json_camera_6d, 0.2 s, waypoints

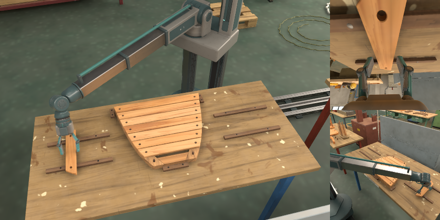R -441 187 1358, 12 95 28, 97 -17 15, 60. Base. Camera 1156, 0 -69 -73
{"arm": {"position": [-0.441, 0.187, 1.358], "rotation": [-0.188, -0.256, 0.948, 0.975, -0.166, 0.149], "gripper": 0.060}, "base": [0.000, 0.000, 0.000]}

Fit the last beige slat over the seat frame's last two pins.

{"arm": {"position": [-0.441, 0.186, 1.358], "rotation": [-0.188, -0.256, 0.948, 0.975, -0.166, 0.149], "gripper": 0.020}, "base": [0.000, 0.000, 0.000]}
